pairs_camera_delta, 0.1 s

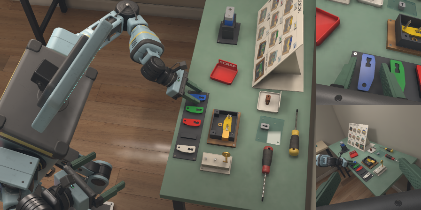R -135 171 1254, 73 -40 56, 67 56 -48, 110. L 150 -35 1854, 81 47 36, -22 80 -55, 44. Base. Camera 2355, -9 -58 -81

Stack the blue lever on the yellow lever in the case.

R: position x=+0 y=+0 z=+0 | L: grip=-40
